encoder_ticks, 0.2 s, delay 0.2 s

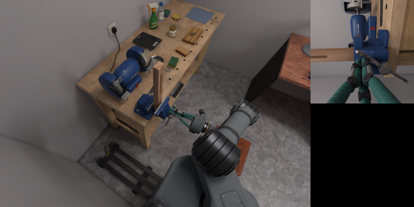R joints -46 61 106 89 41 104 3, 387 349 980, -4 100 0, 65 3 -76, 2. Torso joints 948. Base. Camera -6 205 1765, 42 27 -86, 55 -84 0
1519,2744,3254,3060,2514,3228,2079,2,948,0,0,2048

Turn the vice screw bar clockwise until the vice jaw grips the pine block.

1576,2646,3358,2831,2538,3284,2168,0,948,0,0,2048
